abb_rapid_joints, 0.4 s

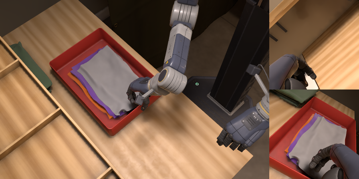R joints -24 21 -12 74 -28 -104 124, 463 -93 102, 20 11 -97, 1 -99 -11, 33, tips 15 23 125, 23 71 125, 6 71 125, -10 40 66, -21 39 59. L joints 34 -5 -19 130 16 -86 -21, 394 218 252, 10 -2 -99, -98 18 -10, 25, tips 15 -19 124, 16 -74 126, 6 -43 75, -10 -40 66, -21 -40 59. Torso joints 713. Base. Camera 759 272 1079, -29 -37 -88, -74 67 -4
T_ROB_R: MoveAbsJ [-24.2,21.3,-11.9,74.5,-27.6,-104.1,124.3], vmax, fine, tool0;
T_ROB_R: g_MoveTo 33.4;
T_ROB_R: Set_thumb [15.3,22.7,124.6];
T_ROB_R: Set_index [23.4,70.9,125.1];
T_ROB_R: Set_middle [6.2,71.2,125.5];
T_ROB_R: Set_ring [-10.1,40.3,66.3];
T_ROB_R: Set_little [-21.4,38.9,59.2];
T_ROB_L: MoveAbsJ [34.0,-4.8,-18.8,130.3,16.0,-86.1,-21.4], vmax, fine, tool0;
T_ROB_L: g_MoveTo 24.6;
T_ROB_L: Set_thumb [15.0,-19.3,124.3];
T_ROB_L: Set_index [15.6,-74.3,125.7];
T_ROB_L: Set_middle [6.4,-43.4,74.5];
T_ROB_L: Set_ring [-9.8,-40.4,66.2];
T_ROB_L: Set_little [-21.2,-39.6,59.2];
Set_torso [712.5];
Set_base [0.0,0.0,0.0];

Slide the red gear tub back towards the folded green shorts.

T_ROB_R: MoveAbsJ [-24.4,20.7,-11.6,70.3,-27.3,-99.9,126.5], vmax, fine, tool0;
T_ROB_R: g_MoveTo 33.9;
T_ROB_R: Set_thumb [15.4,22.3,124.6];
T_ROB_R: Set_index [23.4,71.1,125.6];
T_ROB_R: Set_middle [6.2,71.4,125.5];
T_ROB_R: Set_ring [-10.2,40.4,66.5];
T_ROB_R: Set_little [-21.1,38.9,59.2];
T_ROB_L: g_MoveTo 24.5;
T_ROB_L: Set_thumb [15.2,-18.9,124.3];
T_ROB_L: Set_middle [6.3,-43.2,73.8];
T_ROB_L: Set_ring [-9.8,-40.4,66.3];
T_ROB_L: Set_little [-20.8,-39.6,58.4];
